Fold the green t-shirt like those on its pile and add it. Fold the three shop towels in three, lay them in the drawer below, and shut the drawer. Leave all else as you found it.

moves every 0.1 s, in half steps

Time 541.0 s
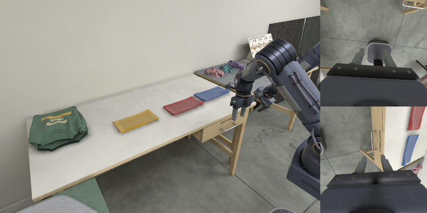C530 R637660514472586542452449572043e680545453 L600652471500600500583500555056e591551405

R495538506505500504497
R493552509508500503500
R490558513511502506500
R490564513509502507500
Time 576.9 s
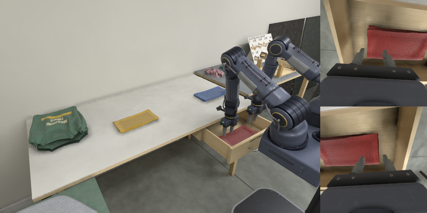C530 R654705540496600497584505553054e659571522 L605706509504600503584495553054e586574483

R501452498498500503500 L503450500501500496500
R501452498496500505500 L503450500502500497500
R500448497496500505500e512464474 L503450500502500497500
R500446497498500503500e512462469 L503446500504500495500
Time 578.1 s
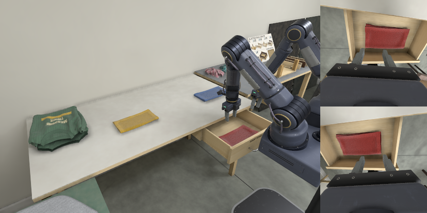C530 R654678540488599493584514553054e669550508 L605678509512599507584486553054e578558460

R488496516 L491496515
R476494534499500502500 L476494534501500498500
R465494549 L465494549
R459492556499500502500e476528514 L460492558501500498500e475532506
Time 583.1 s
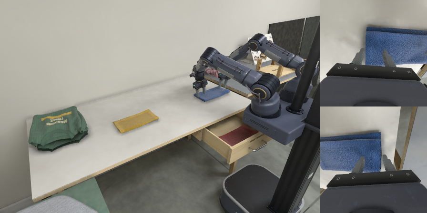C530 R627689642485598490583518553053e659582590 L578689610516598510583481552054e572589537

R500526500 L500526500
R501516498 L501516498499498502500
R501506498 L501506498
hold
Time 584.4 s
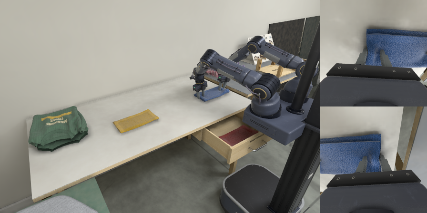C530 R627693642484598490583518553038e659585591 L578693611516598510583481553038e572592539

R501502496498500503496 L503502500502500497496
R498502496496500505500 L504502501501500496500
R497502495498500506493 L508502503502500494490
R495504494498500506500 L509502502504500495500
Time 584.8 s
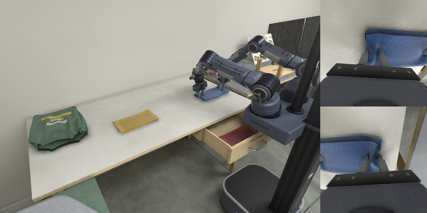C530 R626693641480597488582523552028e660585592 L579693611519597512582477553029e571593538

R498504493496500505494 L507502501504500495492
R495504494496500505500 L509502502504500495500
R497502495496500505494 L507504501504500495495
R495502494496500505500 L509502502502500494500
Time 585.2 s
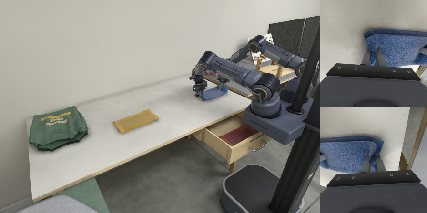C530 R624692641477596486581527552017e661585594 L580693612523596515581473552017e569594537

R498504493496500505493e498510503 L507502501502500494492
R496502492496500505500e500506503 L509502502504502495500
R498502493498500503494e505504506 L510502500504502495493
R497502495498500503494e500506503 L512502501
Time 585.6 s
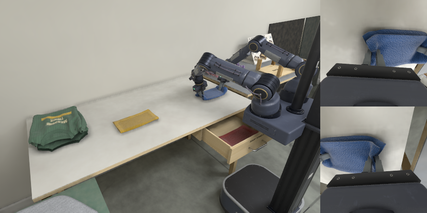C530 R623692640473595483580531551009e662585595 L581692613526595518580468551013e568595536

R497502495e494508498 L509500502
Re496506499 L507500501
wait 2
R501502496500500500495
hold
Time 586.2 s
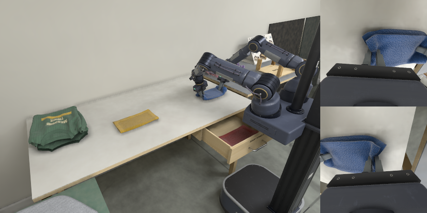C530 R623692640473595483580532551008e662585594 L582692613526595517580468551013e568595536

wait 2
R502502497 L504500498
R502494497501500498500 L504490498499500502500
R501480496502500497500 L506478499
R501462496504500495500 L506460499498500503500
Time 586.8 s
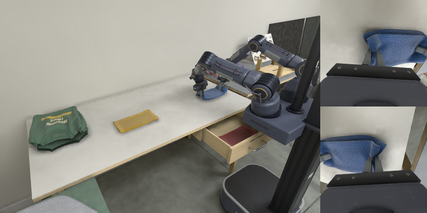C530 R623690639474595484580531551008e662584593 L582690613526595517580469551013e569593536

R500446497504500495500 L504446498496500505500e508470496
R501440498502500494500 L503438500496500505500
R501442498502498494500 L503442500496500505500
R501454498 L503454500496500505500
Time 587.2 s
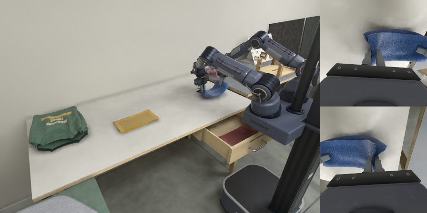C530 R622678639478596486581526552007e662576588 L583678613522596514581473552013e571585535

R502470497502500497500 L503470500
R501484498 L501484498
L501494498
hold
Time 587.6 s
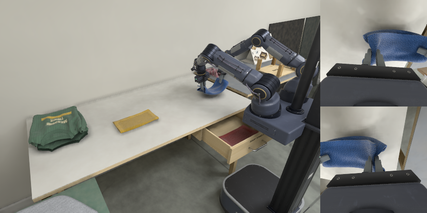C530 R622675639479597487582525552007e662574587 L583674613521597513582475552013e572583534

hold
hold
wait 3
B494504500
B484510500
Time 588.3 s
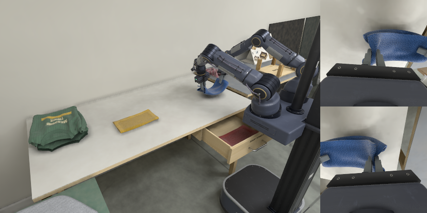C530 R622675638479597487582525552007e662574586 L583675612521597513582475552013e572583533

B472517501
L501496493502500501500 B463523501
B455528501
L500498497 B451531501
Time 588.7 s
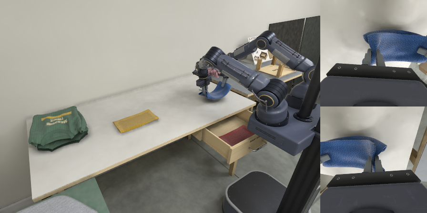C530 R622674620479597487581525553007e662573568 L583674594521597514582475552013e572582515

B447533502
B449531502
B451530501
B457527501
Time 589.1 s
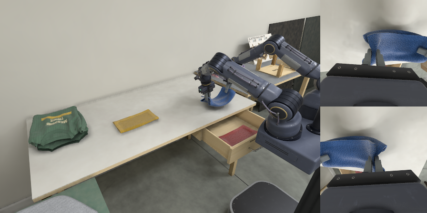C530 R622675590479597487581524553007e661574541 L582674564521597514581475553013e572583488

B464523501
B474516501
B484510500
hold
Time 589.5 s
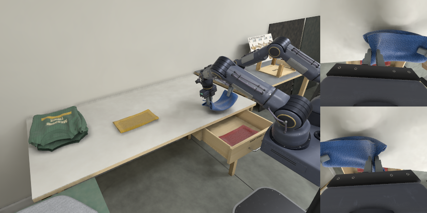C530 R621674578479597487581524553007e661574527 L582674552521597514581475553013e572583474

hold
hold
hold
R502494494
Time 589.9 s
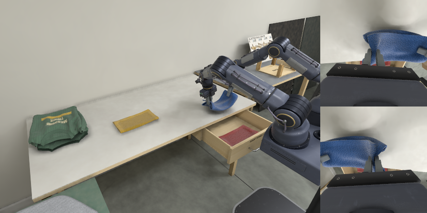C530 R622675579479597487581525553007e661574527 L582675553521597514581475553013e572583474

hold
hold
R512498481 L512498481
R525498461501500498500 L524498463499500502500
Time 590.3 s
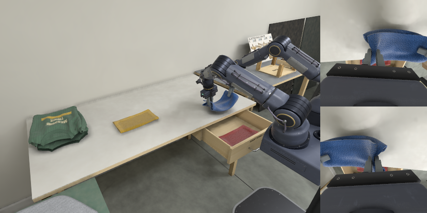C530 R623675576479597487581524553007e661573526 L584675550521597514581475553013e572582473

R533498452 L531496453
R534498450501500498500 L534498450499500502500
R535500449501500496500 L533500447498500503500
R536500444 L535502446
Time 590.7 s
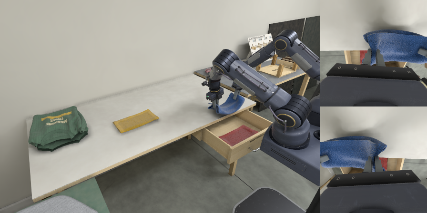C530 R630675565481597488582522553007e664564520 L591675540519597513582477553013e573574468

R538500441502500497500e506470469 L539500444498502503500
R538502441502500497500e505472468 L538500441
R537502443501500496500e505474474 L536502444498500503500
R537502446501500496500e508476476 L536504447498500503500
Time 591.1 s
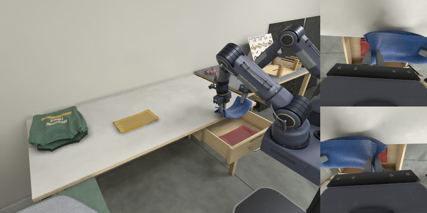C530 R639675553483598489582520553007e666557514 L599675527517598511582480553013e575567464

R535504449502500497500e507480478 L534504450498500503500
R533508452502500497500 L533506452498500503500
R528518454502500494500 L530516455496500505500
R528532458503500492500 L529532457495500506500
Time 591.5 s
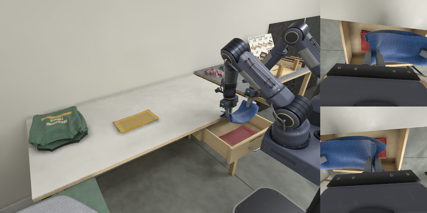C530 R645679543486599491583516553007e667553510 L606679517514599509583484553013e579562463

R525550461503500492500 L525550461495502506500e517510534
R520562468502500494500 L520562468498500506500e518522545
R513564480504500495500 L513564480498500506500
R507560491504500495500 L507560491496500505500
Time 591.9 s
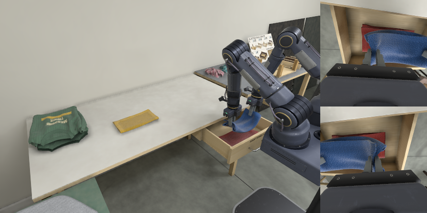C530 R649692537491599494584511553007e663559513 L609692512510599506584489553013e584565473

R504554495502500497500 L502554497498500503500
R502554497502500497500 L501552498499500504500
R501550498502500497500 L501550498499500504500
R501548498502500497500 L502548497
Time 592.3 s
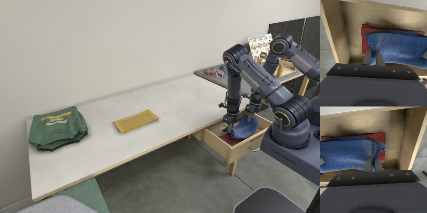C530 R649704537493600495584508554007e659568519 L609704511507600504584492553013e588572482

R502546497 L502546497498500503500
R501542498501500498500 L501542498
R503538500502500497500 L503540500
R503536500 L500536497500500503500
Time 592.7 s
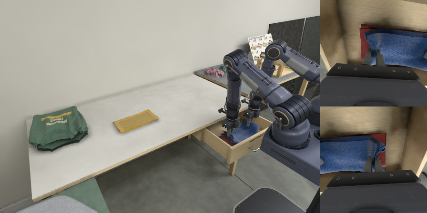C530 R649713537495600496584506554007e657577524 L610713511506600503584493554013e591580489

R501532498 L501532498
R501526498501500498500 L503526500499500502500
R501514498 L501516498
hold
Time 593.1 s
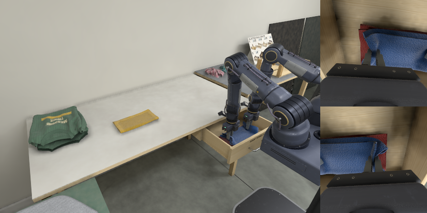C530 R649718537495600497584506554007e656582526 L609718511505600503584495554013e594584493

R501500498
hold
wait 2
R503498500500500500507 L501498498500500500510
L501498498500500500506
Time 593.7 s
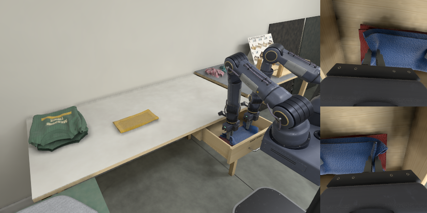C530 R649718537495600497584506554007e656582526 L610718511505600503584495553015e594584493

R501500498
hold
hold
hold
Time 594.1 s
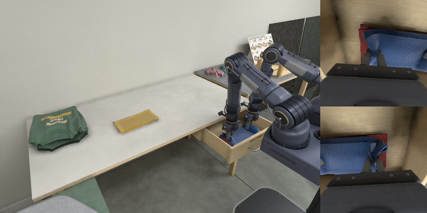C530 R649718537495600497584506554014e656582526 L610718511505600503584495553019e594584493

hold
hold
R503498500500500500512 L500500497502500501510
R504498501 L498500496
R509498505500500500523 L495498496500500500518
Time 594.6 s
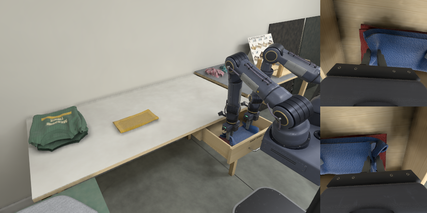C530 R650718537496600497584506554021e656582526 L609718511504600503584495553019e595584493

R513500505 L492498494
R515500507502500501516 L491498493500500500520
R515498507 L491500493
R513498505500500500507 L491500493500500500507
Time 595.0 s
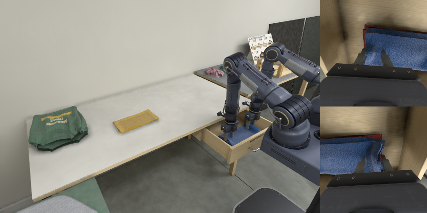C530 R653718539495600497584506554051e659582530 L607718510505600503584495554051e593584492

R511498506 L489498491
R509498505500500500503 L492498491
R508498503 L495498494
R507496501 L497496495e488500493
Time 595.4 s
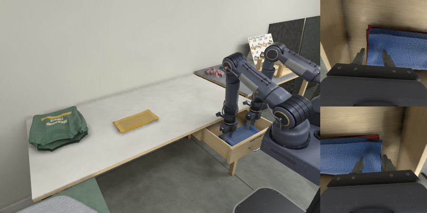C530 R654718540495600497584506554054e660582531 L605718509505600503584495553051e591584491

R504492501e493496489 L498492496e489496491
R501484498e491490483 L500484497500500500503e490490490
R501476498e495480481 L501474498e491482485
R501466498e497472478 L501466498e488476480
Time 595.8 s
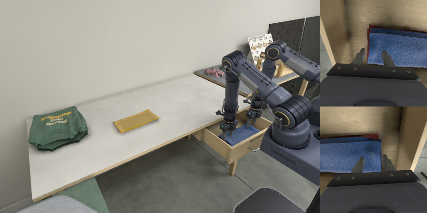C530 R655714540495600497584506554054e660579529 L605714508505600503584495553051e589581489

R501460498e498468473 L501460498e487472475
R501454498e499462469 L501454498e487468472
R501452498e499462466 L501452498e486466469
R500452500e502464468 L501452498e485468468
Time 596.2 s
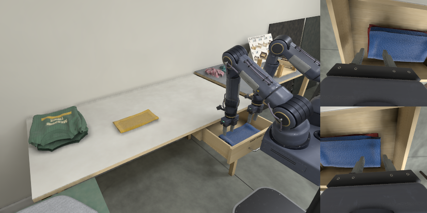C530 R655704540495600497584506554054e660571522 L605704508505600503584495554054e587573483

R501454498 L500454500e483472466
R501456498499500502500 L503456500501500498500
R501454498498500503500 L503454500504500495500
R501456498496500505500 L503456500504500495500
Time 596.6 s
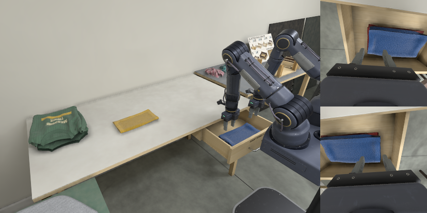C530 R655694540494600496584508554054e663563517 L605694508507600505584492553054e584567475

R500456497496500505500 L501456498502500497500
R501454498499500504500 L503454500502500497500
R501452498499500504500 L503452500502500494500
R501452498496500505500 L503452500502500494500
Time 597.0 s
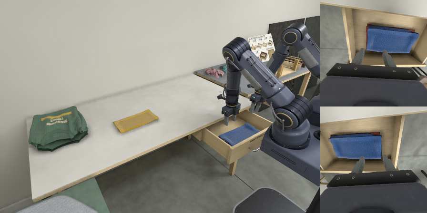C530 R654684540490599494584512553054e668555513 L605684508510599506584488553054e582561466

R500452500496500505500 L501452498502500497500
R500464500 L501462498502500497500
R501484498 L501482498
R501496498
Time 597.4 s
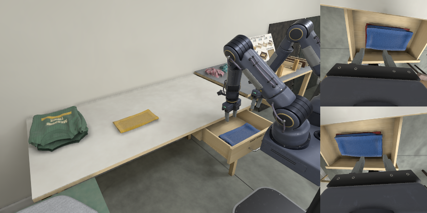C530 R654678540488599493583514553054e672550510 L605678508512599508584486553054e581558459

hold
hold
R491496515499500502500e489508501 L492496517
R477494536 L479494537
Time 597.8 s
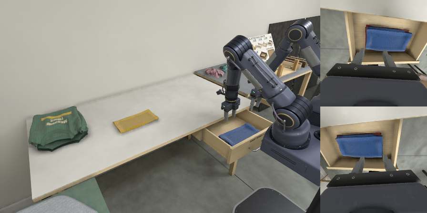C530 R653677542488599492583515553054e671551510 L604677511512599508584486553054e580558460

R468494551 L469492552501500498500
R464492559499500502500 L468492561
R460490565 L464490566501500498500e478536516
R457490571499500504500 L459488572502500497500
